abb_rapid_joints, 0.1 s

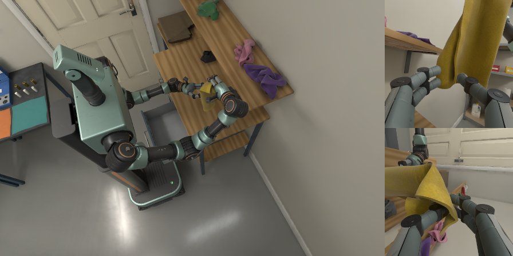R joints 49 -1 93 77 -108 -47, 546 -15 1310, -3 93 -37, -12 37 92, 0, tips 0 -8 146, 12 8 148, -12 9 147. L joints -2 4 95 115 -53 -4, 545 87 1091, 59 -75 30, -80 -59 11, 26, tips 0 22 145, 12 -21 147, -12 -21 147. Torso joints 807. Base. Camera 277 -608 2148, 10 43 -90, 93 -35 -6
T_ROB_R: MoveAbsJ [49.1,-0.9,92.8,76.7,-108.3,-46.6], vmax, fine, tool0;
T_ROB_R: g_MoveTo 0.0;
T_ROB_R: Set_thumb [0.0,-8.1,146.1];
T_ROB_R: Set_index [11.5,7.6,147.7];
T_ROB_R: Set_middle [-11.5,9.0,146.8];
T_ROB_L: MoveAbsJ [-2.2,4.4,95.0,114.8,-52.6,-3.8], vmax, fine, tool0;
T_ROB_L: g_MoveTo 26.2;
T_ROB_L: Set_thumb [0.0,22.3,145.1];
T_ROB_L: Set_index [11.5,-21.0,146.6];
T_ROB_L: Set_middle [-11.5,-20.9,146.5];
Set_torso [806.8];
Set_base [0.0,0.0,0.0];

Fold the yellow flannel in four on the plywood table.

T_ROB_R: Set_thumb [0.0,16.1,132.6];
T_ROB_R: Set_index [11.5,-12.1,138.0];
T_ROB_R: Set_middle [-11.5,-9.4,138.2];
T_ROB_L: g_MoveTo 26.4;
T_ROB_L: Set_thumb [0.0,22.6,145.2];
T_ROB_L: Set_index [11.5,-20.9,146.8];
T_ROB_L: Set_middle [-11.5,-21.3,146.6];
Set_base [0.0,-0.2,0.0];
